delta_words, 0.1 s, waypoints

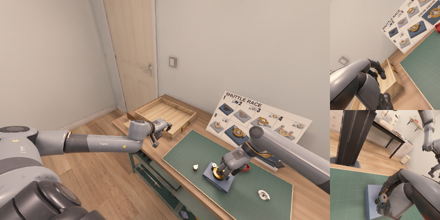R 291 563 298, 0 100 -1, -98 0 -19, 29, tips 17 24 123, 26 70 125, 6 69 124, -13 41 62. L -9 514 504, 12 94 33, -64 32 -69, 20, tips 17 -21 108, 26 -72 109, 6 -44 75, -13 -40 66. Camera 1440, 0 57 82, 100 0 0

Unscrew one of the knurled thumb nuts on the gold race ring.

R near 1 cw 17 open 1t499499500i500500499m500500500r500499504 L near 1 open 1t500500500i500500500m500500500r500500500
